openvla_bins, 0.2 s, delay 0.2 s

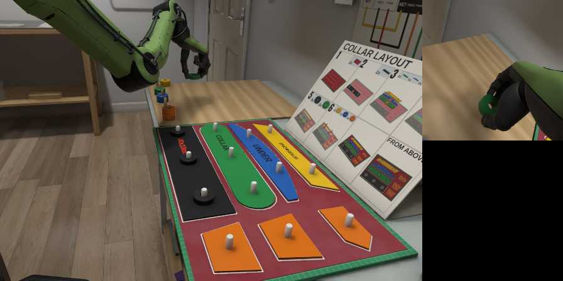R -59 -229 1073, -4 89 46, 84 -21 50, 34, tips 15 22 124, 23 71 126, 6 71 125, -10 43 56. Base. Camera 397, 3 -89 -45

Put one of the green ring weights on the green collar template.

129 139 133 128 128 128 51 128 128 128 128 128 128 128 128 128 128 128 128 128 128 128
